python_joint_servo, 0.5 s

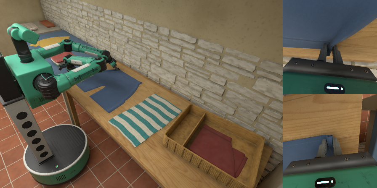R joints 91 -5 -99 104 -91 81 -72, 377 155 14, 0 0 -100, 0 100 0, 18. L joints 90 16 -101 69 71 -57 49, 802 40 18, 49 -11 -86, 21 98 -1, 17. Torso joints 515. Base. Camera -120 -1234 915, 56 55 -62, 72 -70 4
right.servo_j([1.596, -0.080, -1.725, 1.807, -1.587, 1.418, -1.256])
right.gripper.move(0.018)
left.servo_j([1.565, 0.273, -1.771, 1.200, 1.241, -0.998, 0.862])
left.gripper.move(0.017)
torso.move(0.515)
base.move(0.000, 0.000, 0.000)

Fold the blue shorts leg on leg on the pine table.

right.servo_j([1.593, -0.054, -1.732, 1.835, -1.596, 1.409, -1.253])
right.gripper.move(0.006)
left.servo_j([1.560, 0.256, -1.768, 1.190, 1.235, -1.000, 0.873])
left.gripper.move(0.005)
